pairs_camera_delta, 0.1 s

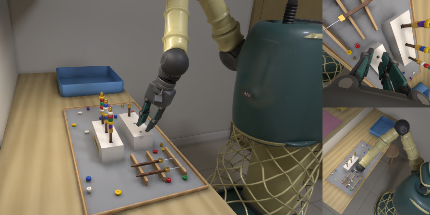R -49 51 889, -39 81 43, -83 -52 22, 24. Camera 499, 6 -92 -38

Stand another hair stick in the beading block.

position x=+12 y=+15 z=-18 rotation rx=-12.4 ry=+5.6 rz=+6.7
